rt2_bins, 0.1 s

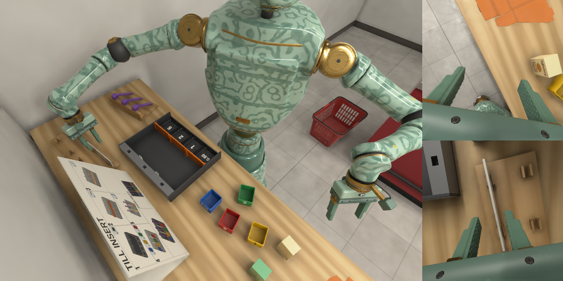R 432 -542 87, 8 27 -96, 95 -31 -1, 36. L 433 388 175, 31 13 -94, 41 -91 1, 80. Base. Camera 812 89 857, -58 -20 -79, -34 94 2

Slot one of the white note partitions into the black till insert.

0 130 130 121 128 128 128 171 128 128 128 128 128 128 70 128 128 128
